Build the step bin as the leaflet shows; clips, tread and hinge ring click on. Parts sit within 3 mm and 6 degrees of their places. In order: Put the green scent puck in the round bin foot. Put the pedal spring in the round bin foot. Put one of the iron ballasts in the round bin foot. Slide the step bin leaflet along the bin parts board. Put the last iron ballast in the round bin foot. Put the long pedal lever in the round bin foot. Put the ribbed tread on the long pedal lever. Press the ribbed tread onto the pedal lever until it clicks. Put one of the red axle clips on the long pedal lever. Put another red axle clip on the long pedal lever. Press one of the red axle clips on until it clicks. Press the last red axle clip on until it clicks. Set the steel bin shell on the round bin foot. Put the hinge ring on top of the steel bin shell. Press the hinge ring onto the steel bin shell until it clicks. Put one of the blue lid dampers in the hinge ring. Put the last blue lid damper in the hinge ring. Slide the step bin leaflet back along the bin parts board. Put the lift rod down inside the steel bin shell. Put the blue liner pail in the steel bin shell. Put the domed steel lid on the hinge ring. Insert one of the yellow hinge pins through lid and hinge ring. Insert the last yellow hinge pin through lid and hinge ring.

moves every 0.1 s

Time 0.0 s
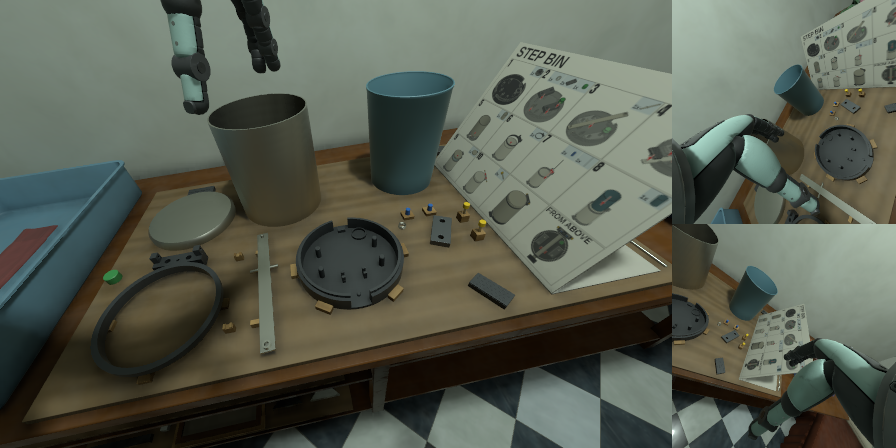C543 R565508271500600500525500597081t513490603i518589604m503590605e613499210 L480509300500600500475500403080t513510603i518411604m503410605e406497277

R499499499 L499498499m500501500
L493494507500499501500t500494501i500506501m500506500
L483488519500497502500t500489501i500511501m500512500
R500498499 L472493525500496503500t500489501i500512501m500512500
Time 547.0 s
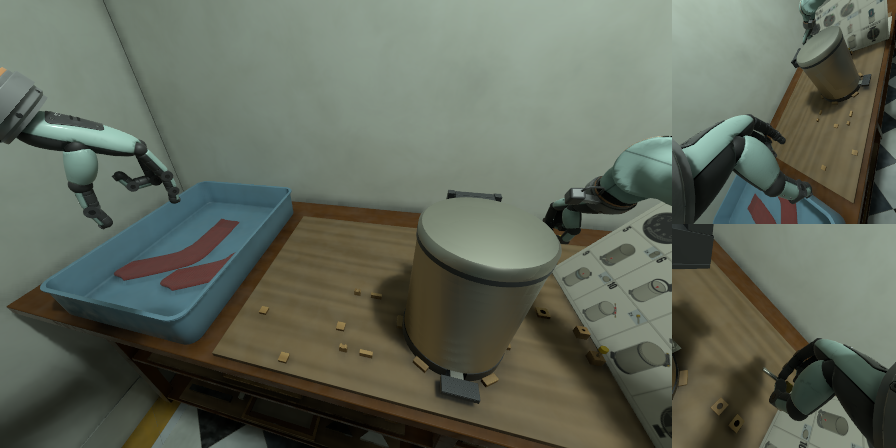C535 R602582348491599488520514597000t515531590i516544592m505537556e610542257 L438536315500600500428500430041t513497604i513424606m505463562e375519249

R482453491495505503500
R481455492495505503500
R476465497495505503500
R470476502495505503500
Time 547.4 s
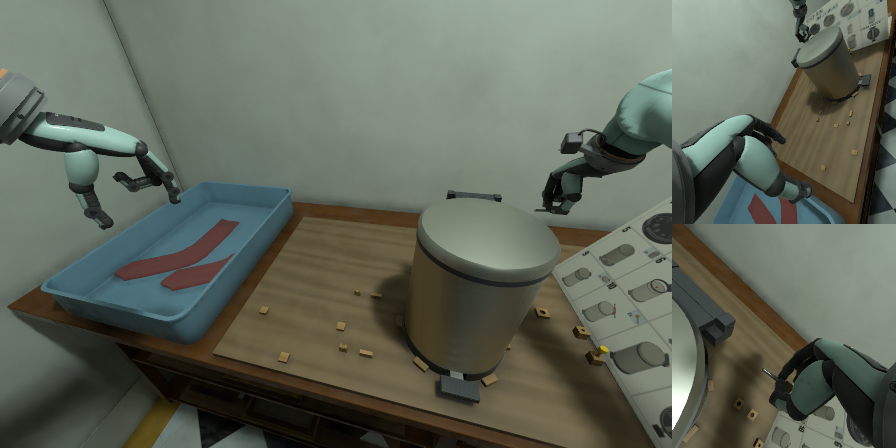C535 R594567347486597482526521594000t515531590i516544592m505537556e605532260 L438536315500600500428500430041t513497604i513424606m505463562e375519249

R473487505496504502500
R479496505498502501500
R489499502
R498498499500501500500
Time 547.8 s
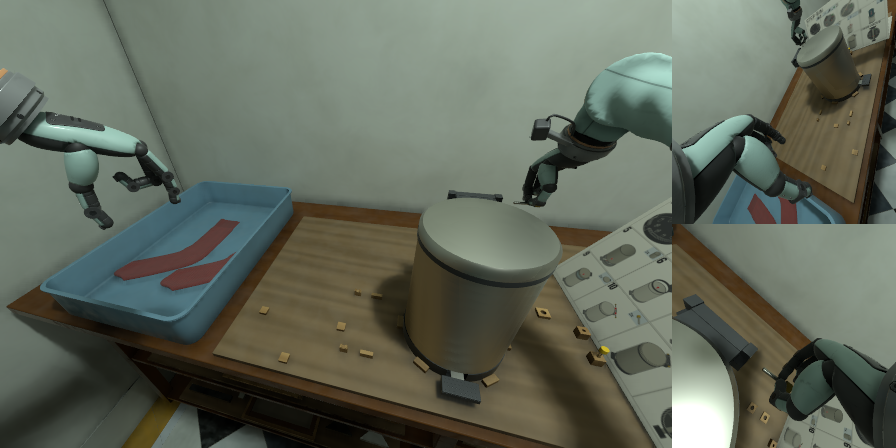C535 R584564349483596479529526592000t515531590i516544592m505537556e599529264 L438536315500600500428500430041t513497604i513424606m505463562e375519249

R501498498
hold
hold
hold
R500500498
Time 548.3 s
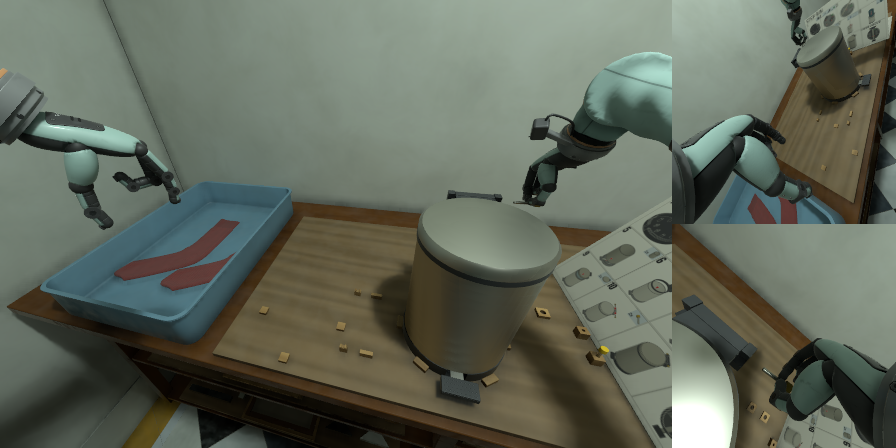C535 R584564349483596479530526592000t515531590i516544592m505537556e599529264 L438536315500600500428500430041t513497604i513424606m505463562e375519249

hold
R501499498
hold
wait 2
R498498500501501501500
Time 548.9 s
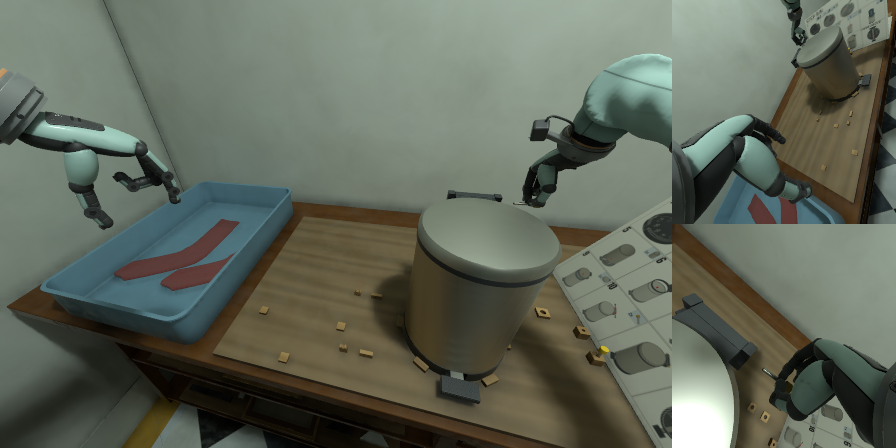C535 R584564349483596479530525592000t515531590i516544592m505537556e599529264 L438536315500600500428500430041t513497604i513424606m505463562e375519249

R496498501501502502500
R495498502500503502500
R495497502500503502500
R494498501
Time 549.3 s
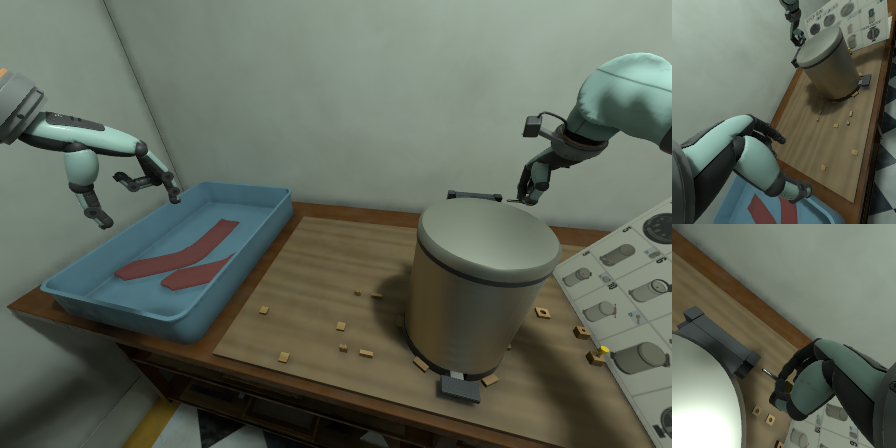C535 R582563350479596480533526591000t515531590i516544592m505537556e597529265 L438536315500600500428500430041t513497604i513424606m505463562e375519249

R495499500
R497499500501500500500
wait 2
R501498498
hold
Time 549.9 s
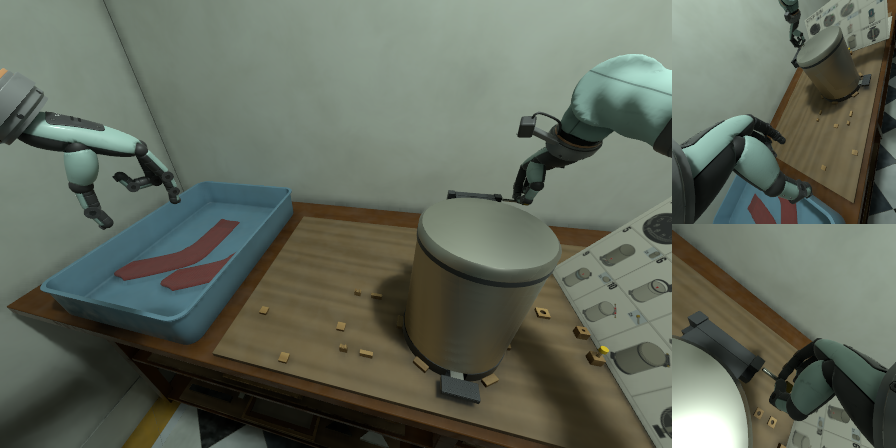C535 R581563351479596481533525591000t515531590i516544592m505537556e597529266 L438536315500600500428500430041t513497604i513424606m505463562e375519249

hold
hold
R501498498
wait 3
R498499498
R497499498
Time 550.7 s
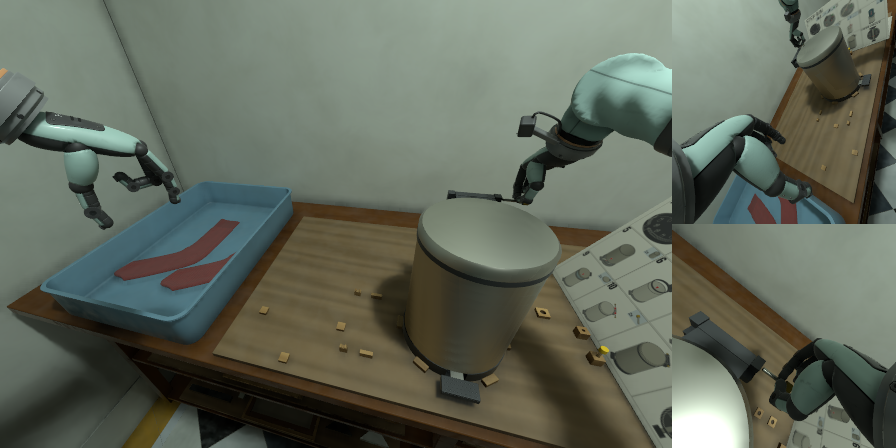C535 R580563351479596481533525591000t515531590i516544592m505537556e597529265 L438536315500600500428500430041t513497604i513424606m505463562e375519249

Rt500502500
hold
hold
R499499499
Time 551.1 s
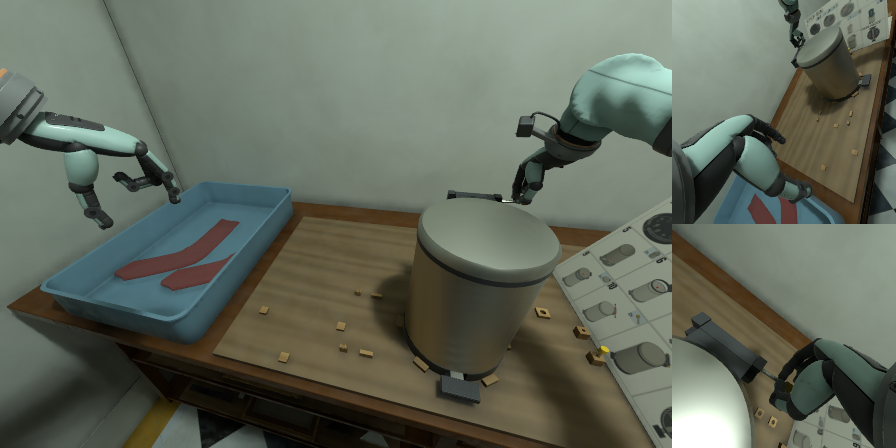C535 R580563351479596481533525591000t515531591i516544592m505537556e597529266 L438536315500600500428500430041t513497604i513424606m505463562e375519249

R497499499
R497498499
R497498499
R498499499
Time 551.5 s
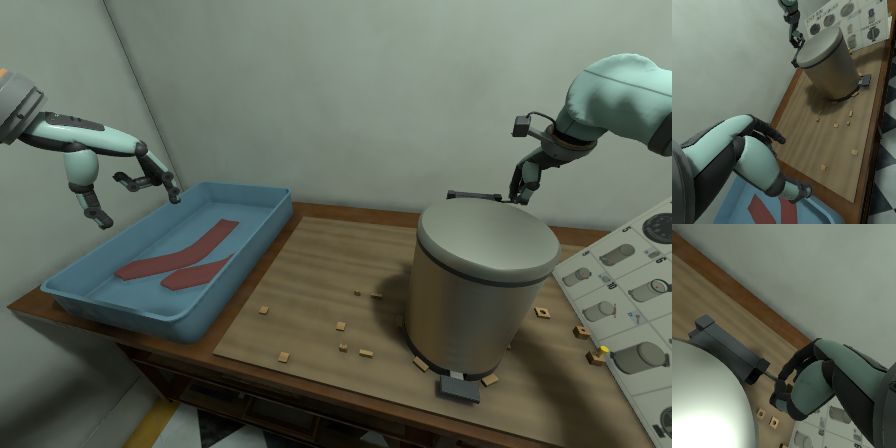C535 R579563351479596481533525591000t514531591i516544592m505537556e596529266 L438536315500600500428500430041t513497604i513424606m505463562e375519249

R499499499
hold
hold
L515494505504498499500
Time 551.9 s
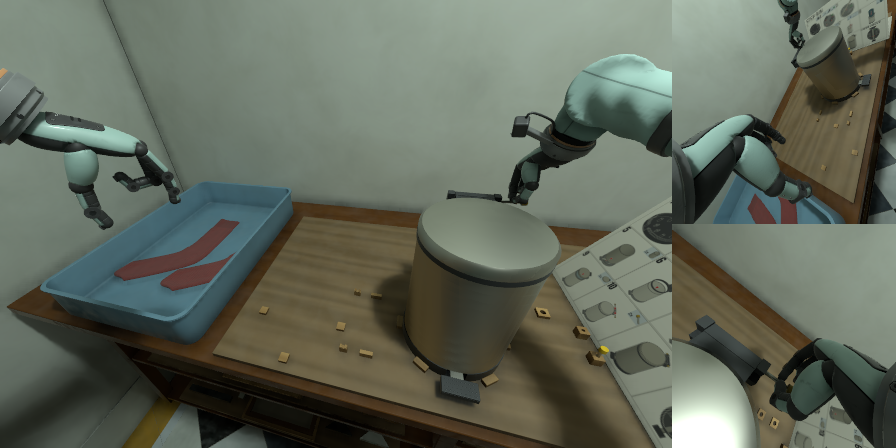C535 R578563351479596481533525591000t514531591i516544592m505537556e596529266 L438536315500600500428500430041t513497604i513424606m505463562e375519249

Rt501503499 L531490513508495499500
L539495518510494498500
L544501521510493497500
L548503520510493497500
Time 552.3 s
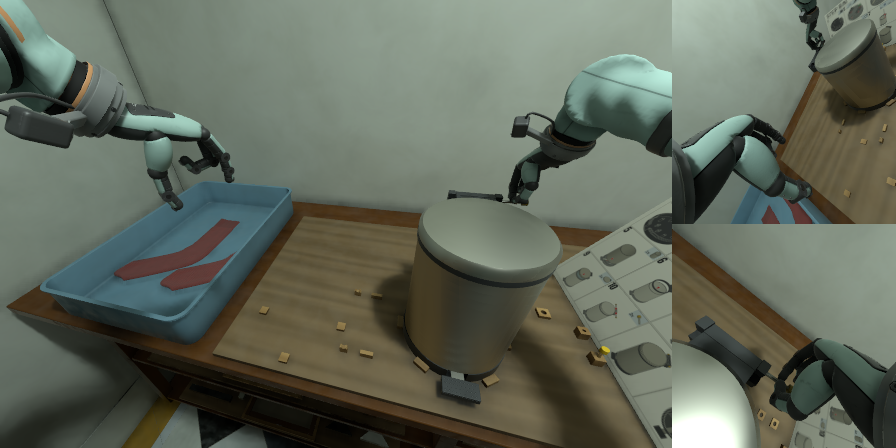C535 R578564351479596481533525591000t514531591i516544592m505537556e596529266 L457535324502599514436513424041t513497604i513424606m505463562e381533276

L548503518510494497500
L548504517510495497500
L547505518510494498500
L547506520509494498500
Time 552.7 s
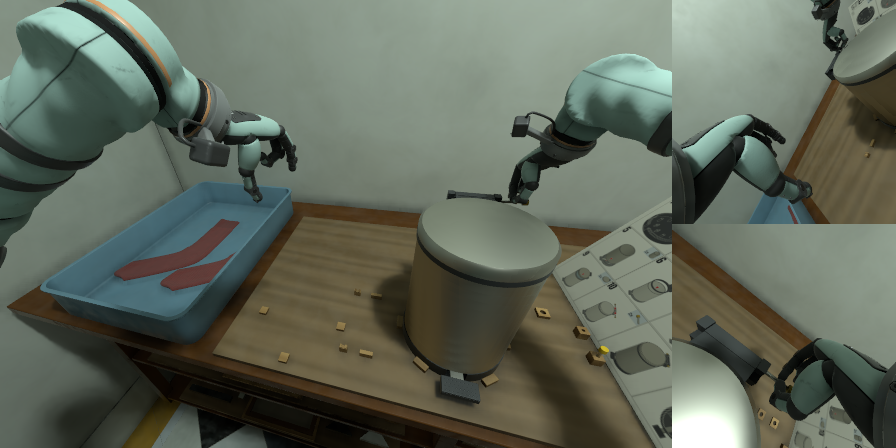C535 R578563351479596481533525591000t515531591i516544592m505537556e596529266 L478537334504596528444526421041t513497604i513424606m505463562e396536295

L547506521509494498500
L546506520510494498500
L546506519510494497500
L546506520510494497500e547513520
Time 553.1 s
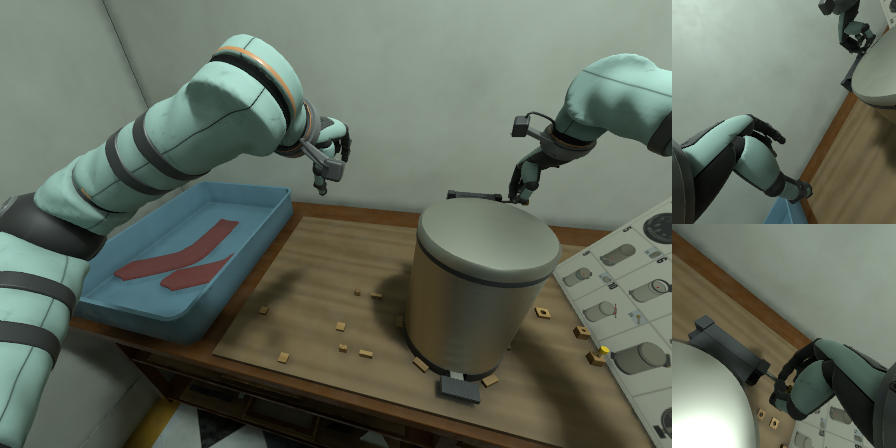C535 R578563351479596481533525591000t515531591i516544592m505537556e596529266 L499540343504591541453538421041t513497604i513424606m505463562e415539307

L545507520510494498500e549516517
L545507521510494498500e548513512
L546507521510494498500
L546507520510494498500
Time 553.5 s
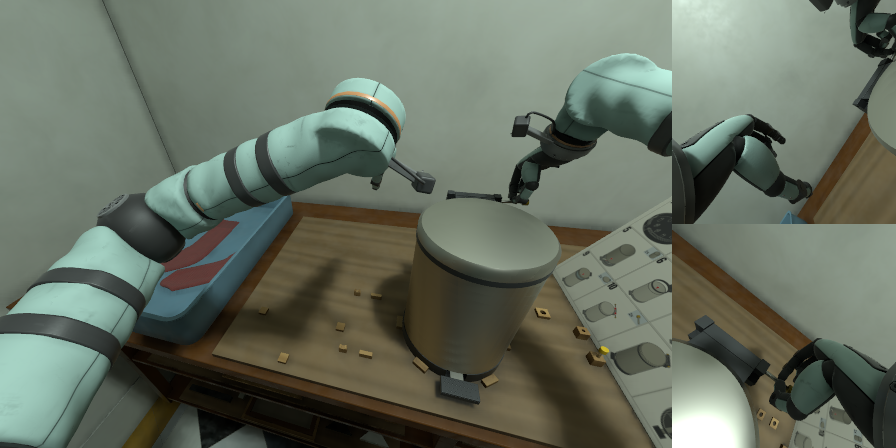C535 R578564351479596481533525591000t515531591i516544592m505537556e596529265 L520543353502584554462551423041t513497604i513424606m505463562e437543312

L545508520510494498500
L542509520509495498500
L536510518509495498500
L523513512508496498500
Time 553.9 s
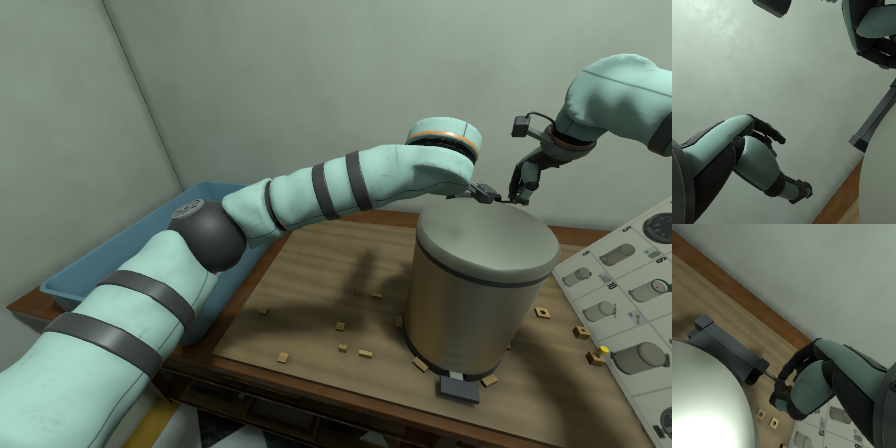C535 R578564351479596481533525591000t515531591i516544592m505537556e595529266 L538547361500577564470561427041t513497604i513424606m505463562e456546311

Rt501503498 L511515506506497499500
L502510502
L498503500
hold
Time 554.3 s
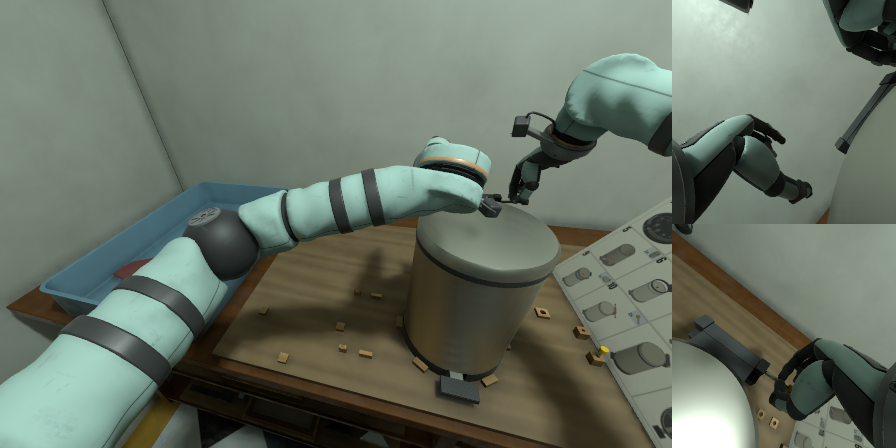C535 R578563351479596481533525591000t515531591i516544592m505537556e596529265 L539551363499574567472564429041t513497604i513424606m505463562e460549310

hold
L499499499
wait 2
L498498499
hold
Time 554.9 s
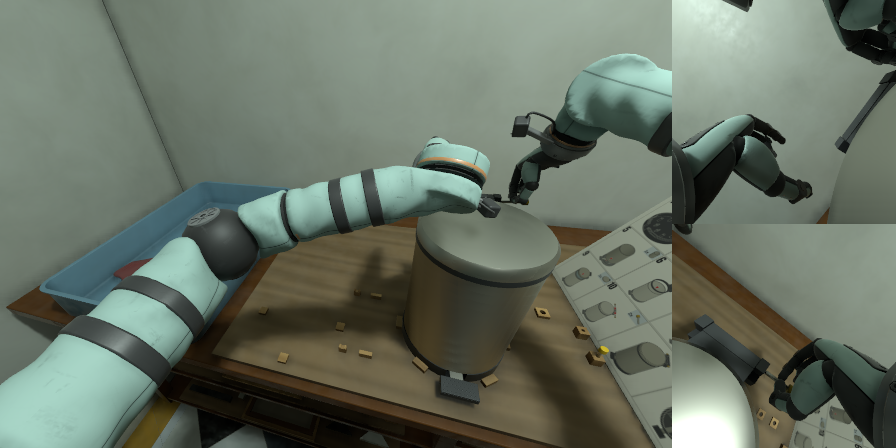C535 R578564351479596481533525591000t515531591i516544592m505537556e596529266 L539551363499574567471564429041t513497604i513424606m505463562e460549310

hold
hold
R499498498500500501500
R499498498501499503500
R499498499502498505500
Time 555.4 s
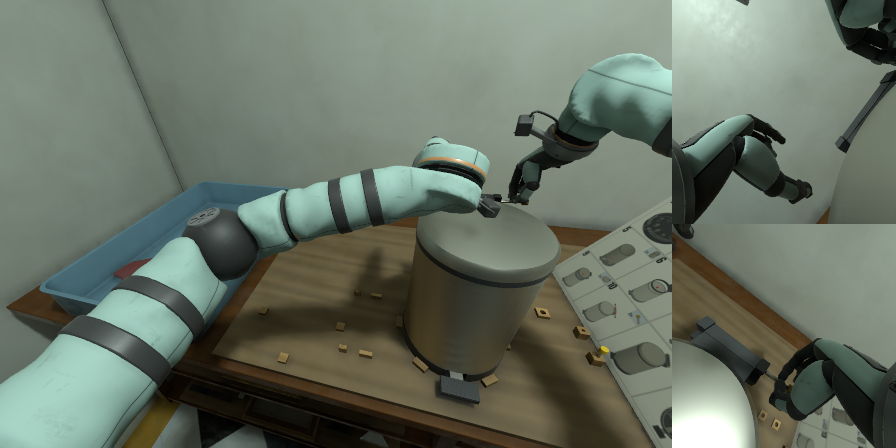C535 R578563351477595481532526591000t515531591i516544592m505537556e596529265 L539551363499574567472564429041t513497604i513424606m505463562e460549310

R500498499502498506500
R501497498502497507500
R500497498502497507500
R500498498502498506500
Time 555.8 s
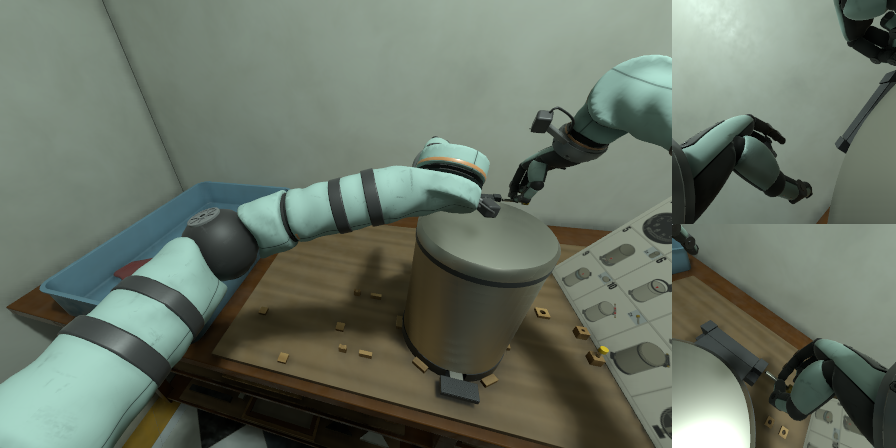C535 R578563351467593483525526593000t515531591i516544592m505537556e599531264 L539551363499574567471564429041t513497604i513424606m505463562e459549310

R499498499501499504500
hold
hold
R499498498
hold
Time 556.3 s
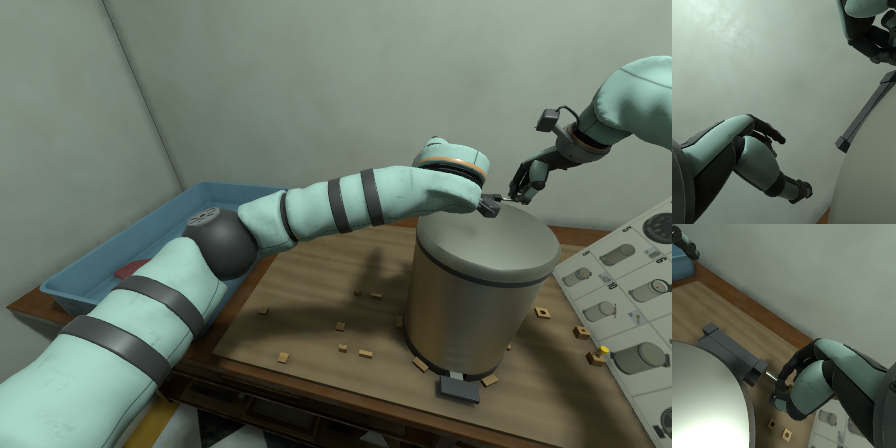C535 R578563351465592483523526594000t515531591i516544592m505537556e599532264 L539551363499574567471564429041t513497604i513424606m505463562e460549310

hold
hold
R498499499
R497499499
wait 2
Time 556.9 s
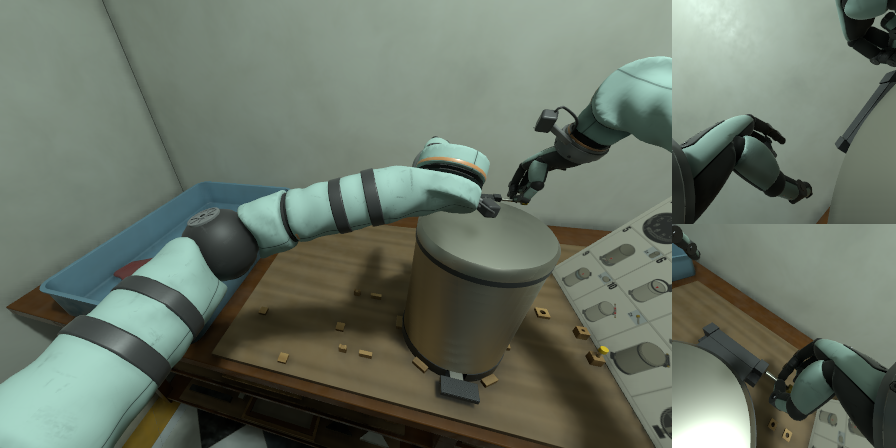C535 R578563351465592483523526594000t515531591i516544592m505537556e599532264 L539551363499574567471564429041t513497604i513424606m505463562e460549310

hold
R498498499
R497498499
R496498499
R496498499
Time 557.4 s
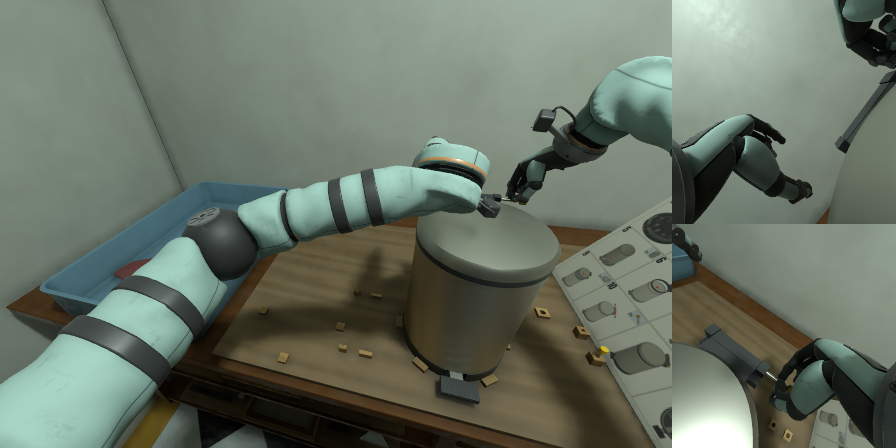C535 R577563351465592483524526594000t515531591i516544592m505537556e599532264 L539551363499574567471564429041t513497604i513424606m505463562e460549310

hold
R497498499
hold
hold
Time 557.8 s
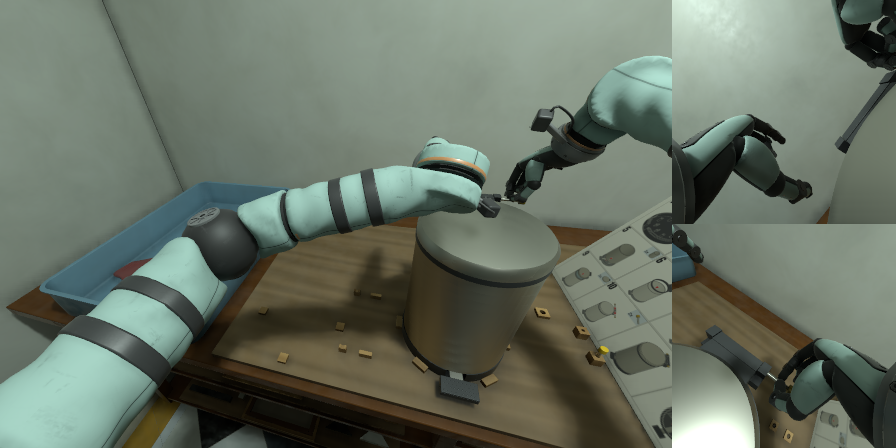C535 R577563351465592483523526594000t515531591i516544592m505537556e599532264 L539551363499574567471564429041t513497604i513424606m505463562e460549310

hold
R497499499
R496499499
hold
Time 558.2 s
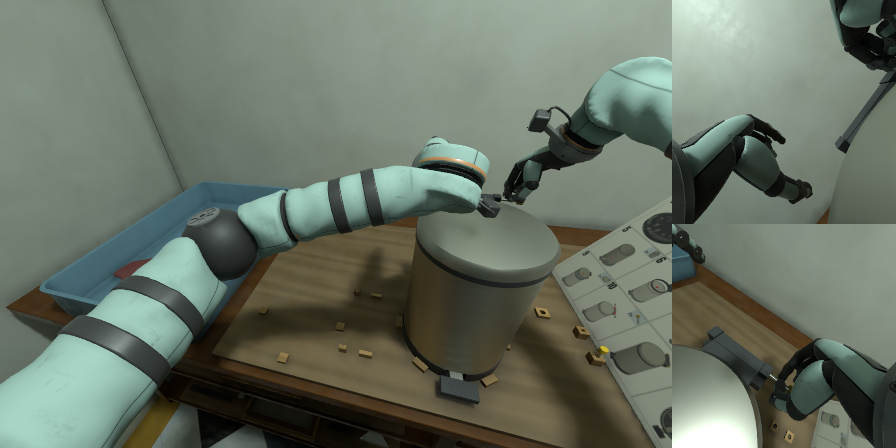C535 R576563351465592483523526594000t515531591i516544592m505537556e598532264 L539551363499574567471564429041t513497604i513424606m505463562e459549310

hold
R498498499
hold
hold
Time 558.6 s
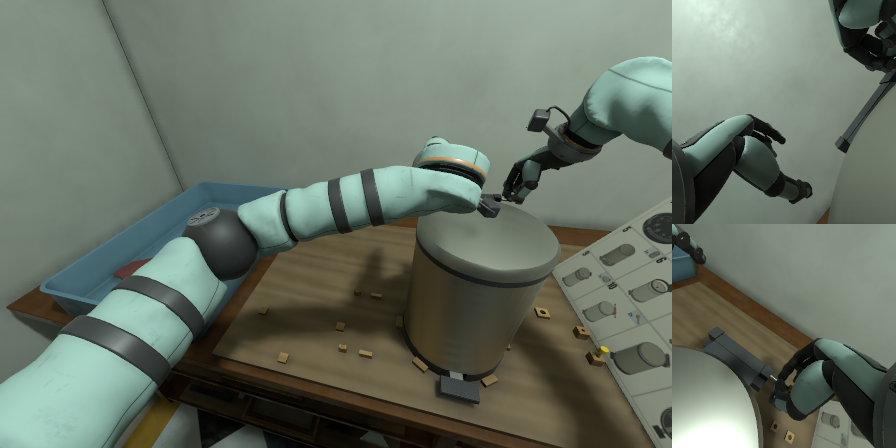C535 R576563352465592483523526594000t515531591i516544592m505537556e598532265 L539551363499574567471564429041t513497604i513424606m505463562e460549310

R497498498
R496498499
R495498499
R495498499
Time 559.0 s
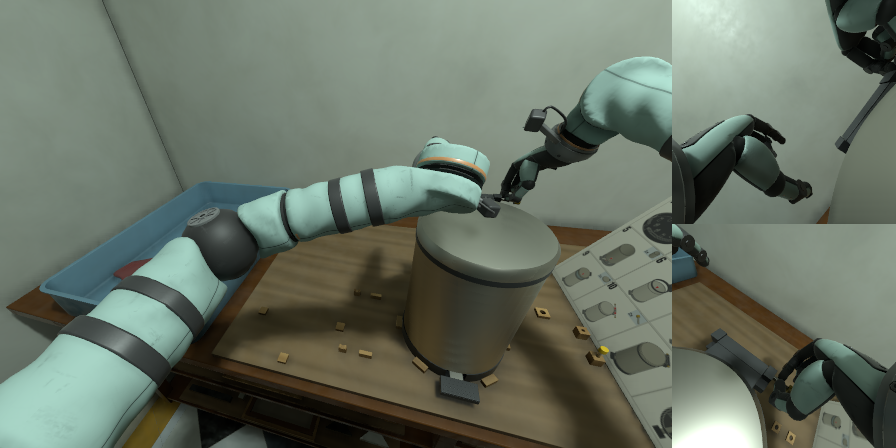C535 R575563352465592483524526594000t515531591i516544592m505537556e598532265 L539551363499574567471564429041t513497604i513424606m505463562e459549310

hold
hold
hold
Rt500502499i500499499
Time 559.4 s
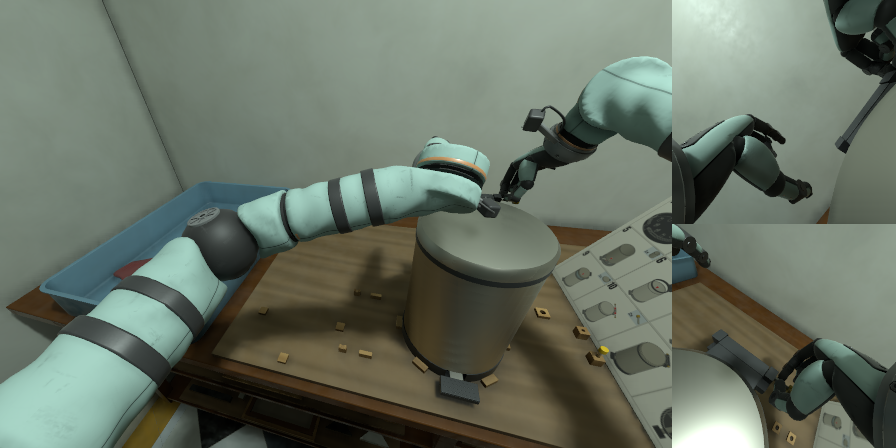C535 R574563352465592483523526594000t515531591i516544592m505537556e598532265 L539551363499574567471564429041t513497604i513424606m505463562e459549310

Rt499500500i500499500
Rt500499500i500501500
Rt500498500i500502500
Rt500497500i500503500
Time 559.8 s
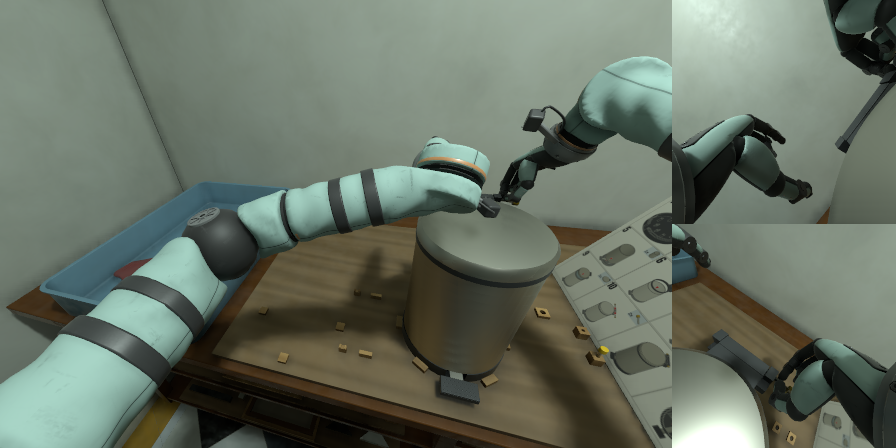C535 R574563352465592483523526594000t515530591i516545592m505537556e598532265 L539551363499574567471564429041t513497604i513424606m505463562e460549310

Rt500495500i499507500m500500502
Rt500497500m500500504
Rm500500505
Rm500500504
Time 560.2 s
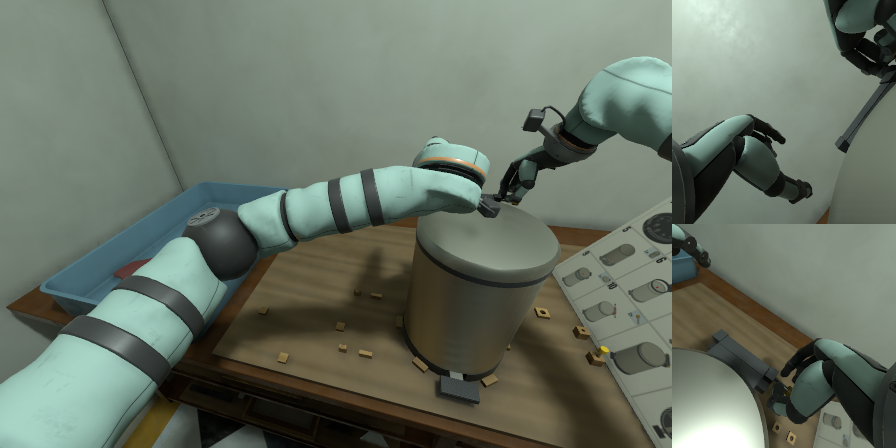C535 R574563352465592483523526594005t515527591i515551592m505536559e598532265 L539551363499574567471564429041t513497604i513424606m505463562e460549310

hold
hold
Rm500500501
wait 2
R502499498
R505500497
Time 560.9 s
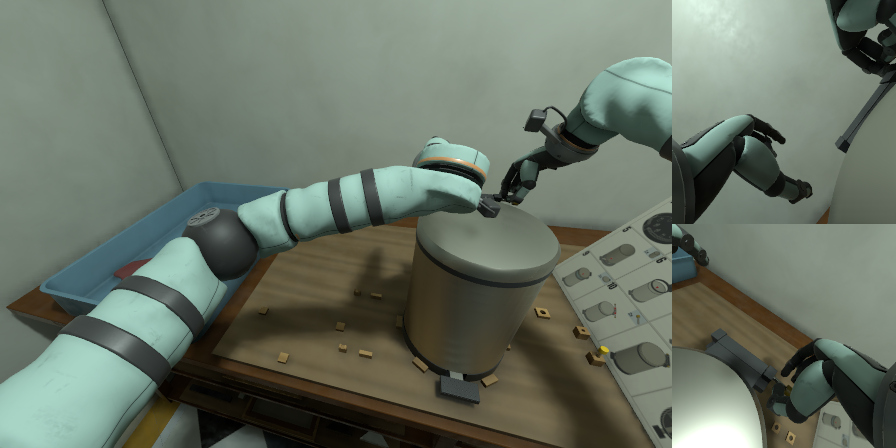C535 R575563352465592483523526594005t515526591i515552592m505536562e598532265 L539551363499574567471564429041t513497604i513424606m505463562e460549310

hold
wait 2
Rt500503500i500497500
Rt500505500i501495500
Ri501495500
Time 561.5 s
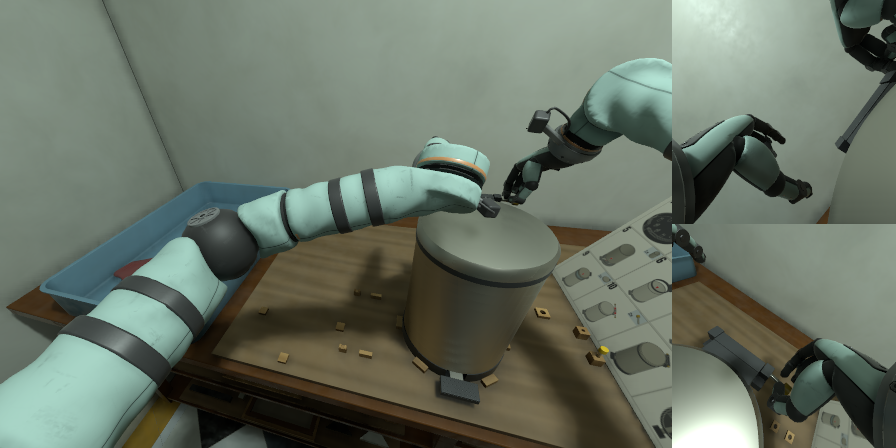C535 R576563351465592483523526594002t515529591i515550592m505536562e598532265 L539551363499574567471564429041t513497604i513424606m505463562e460549310

Rt500504500i501494500
Rt500503500i500495500
Rt500503499i500495499
Rt500499499i500499499
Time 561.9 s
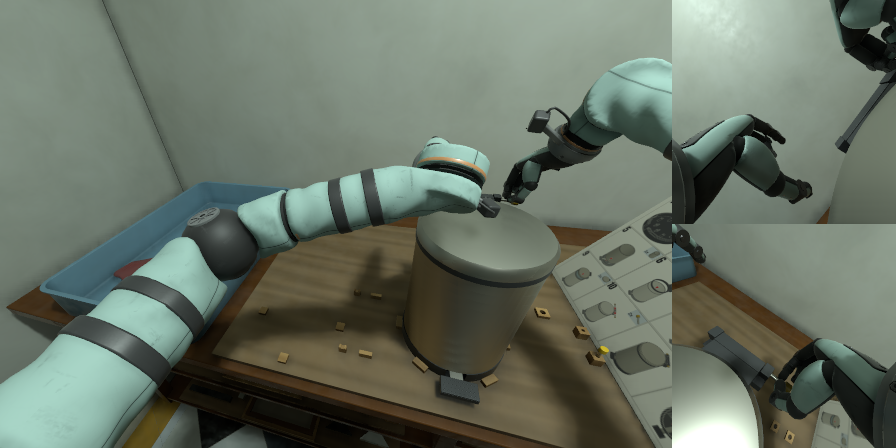C535 R576563352465592483523526594000t515532591i516545592m505536562e598532265 L539551363499574567471564429041t513497604i513424606m505463562e460549310

Rt500502498i500497498m500500499
Rm500500497
Rt500504498
R499498498t500503499m500500497
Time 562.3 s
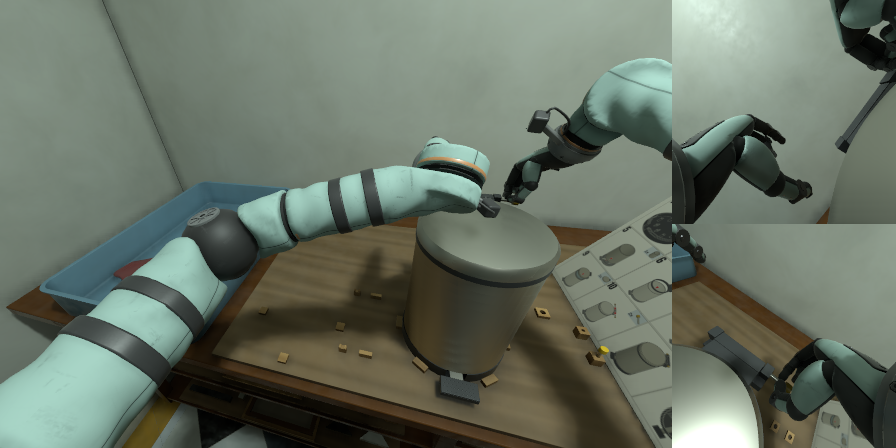C535 R576563351465592483523526594000t515531591i516544592m505536560e598532265 L539551363499574567471564429041t513497604i513424606m505463562e460549310

Rm500500497
R498498499
R497497500
R495497500
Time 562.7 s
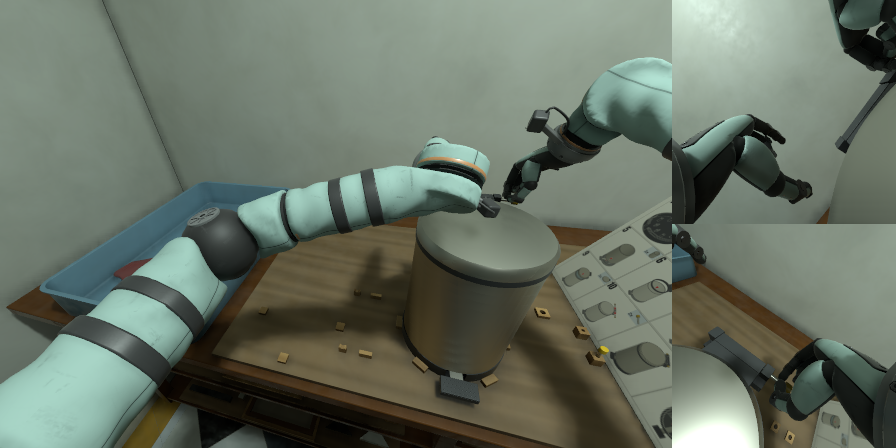C535 R576563352465592483523526594000t515531591i516544592m505536557e598532265 L539551363499574567471564429041t513497604i513424606m505463562e459549310

R495498500
hold
R498498499
hold
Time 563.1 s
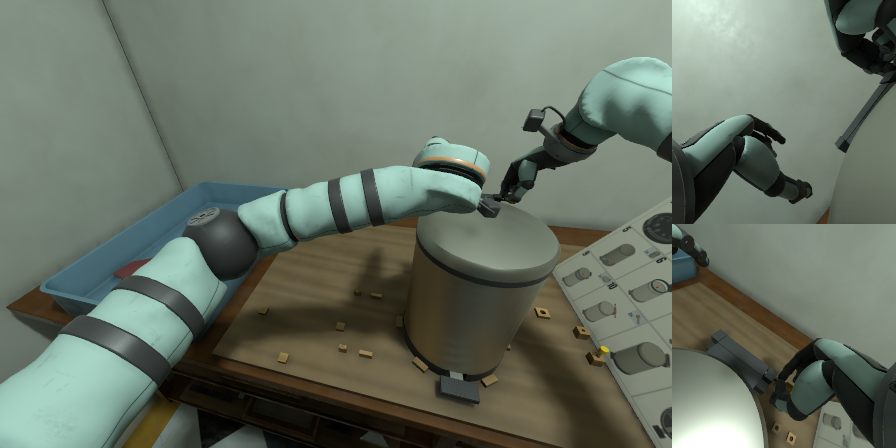C535 R574563352465592483523526594000t514531591i516544592m505536557e597532265 L539551363499574567471564429041t513497604i513424606m505463562e460549310

hold
Rt500502499i500498499
Rt500501500i500499500
Rt500499500i500501500
Rt500498500i500502500
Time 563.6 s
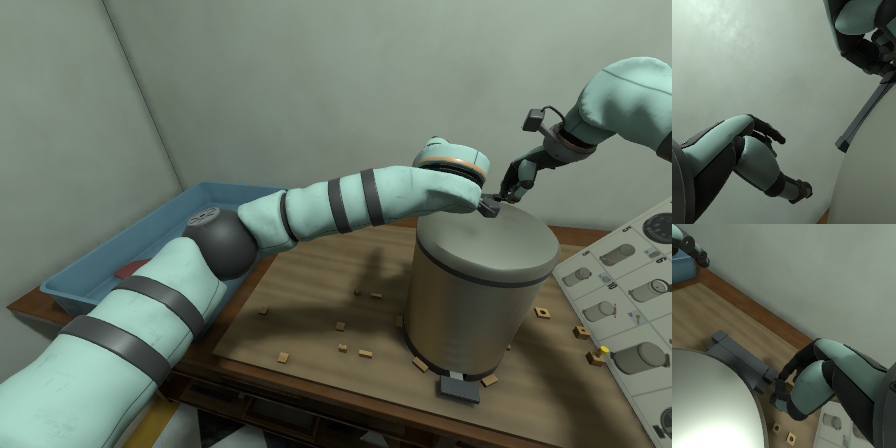C535 R574563352465592483523526594000t514531591i516544592m505536557e597532265 L539551363499574567471564429041t513497604i513424606m505463562e460549310

Rt500497500i500503500
Rt500495500i499507500m500500502
Rt500491500i499511499
Rt500493500m500500504
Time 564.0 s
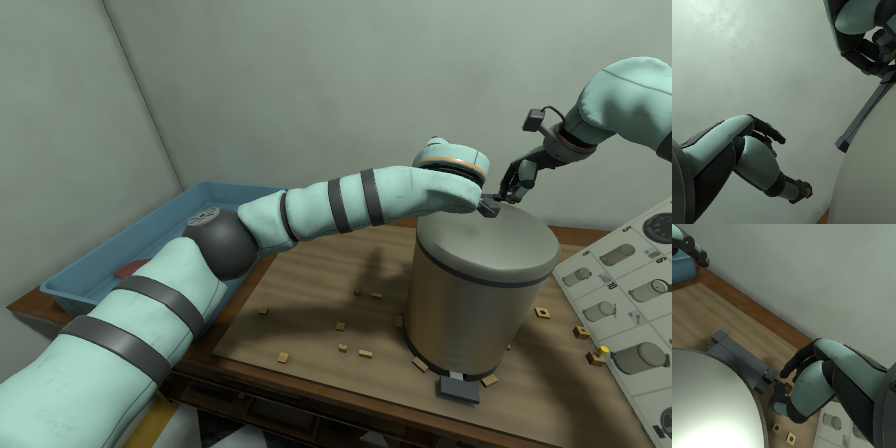C535 R574563352465592483523526594003t514527591i515549592m505536558e597532265 L539551363499574567471564429041t513497604i513424606m505463562e460549310

Rt500496500i499506500
Rm500500503
hold
hold
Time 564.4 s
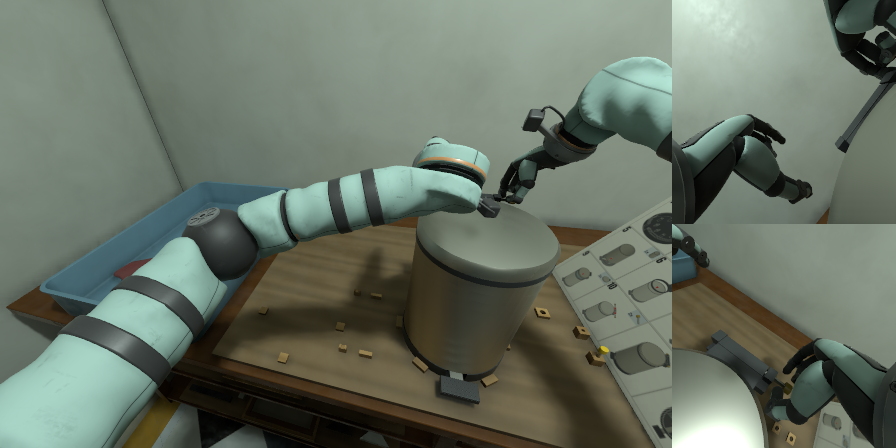C535 R574563352465592483523526594012t514522591i514557592m505536562e597532265 L539551363499574567471564429041t513497604i513424606m505463562e460549310

R506499496
R513499494
R513500492
R509502491
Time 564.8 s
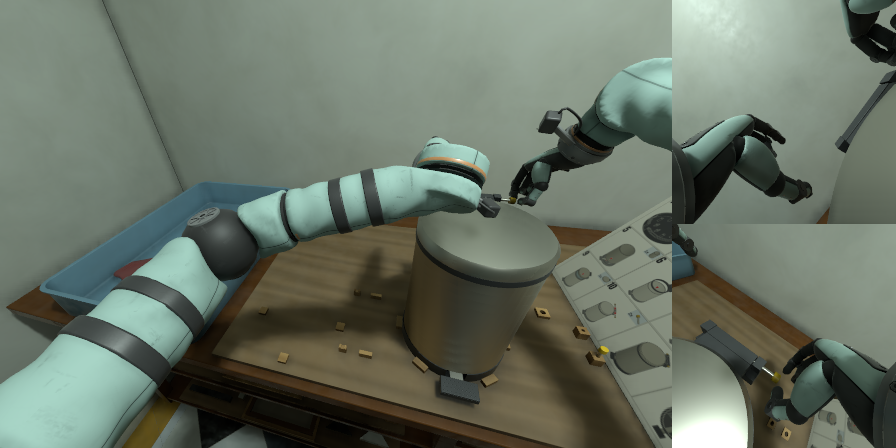C535 R579563350465592483523526594012t514522591i514557592m505536562e600533263 L539551363499574567471564429041t513497604i513424606m505463562e460549310

R504501494
hold
hold
hold
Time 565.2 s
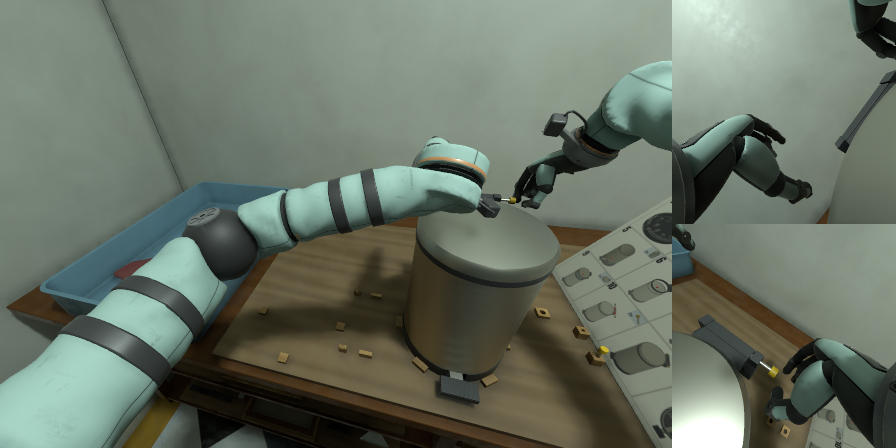C535 R580564349465592483523526594012t514522591i514557592m505536562e602533262 L539551363499574567471564429041t513497604i513424606m505463562e460549310

hold
Rt501505500i501495500
hold
Rt500505500i500495500
Ri501495500
